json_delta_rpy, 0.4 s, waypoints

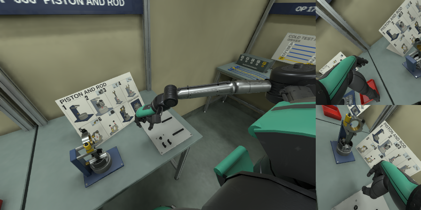R 412 -192 150, -1 0 -100, 78 63 0, 20, tips 15 23 124, 15 71 125, 7 44 74, -10 41 66, -22 39 60. L 401 271 312, 0 0 -100, -100 0 0, 96, tips 15 12 123, 21 -106 124, 4 -106 125, -13 -107 122, -28 -104 102. Base. Camera 88 -47 584, 63 -42 -65, -54 -84 2

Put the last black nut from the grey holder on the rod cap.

{"right": {"position": {"x": -22.6, "y": -108.5, "z": -101.2}, "rotation": {"roll": -0.1, "pitch": -0.1, "yaw": -19.3}, "thumb": {"thumb_x": 0.1, "thumb_y": -0.1, "thumb_z": 0.0}, "index": {"index_x": 0.3, "index_y": 0.4, "index_z": 0.0}, "middle": {"middle_x": 0.0, "middle_y": 0.0, "middle_z": 0.1}, "ring": {"ring_x": 0.0, "ring_y": 0.1, "ring_z": 0.1}, "little": {"little_x": 0.2, "little_y": -0.1, "little_z": 0.0}}, "left": {"position": {"x": 0.0, "y": 0.0, "z": 0.3}}}
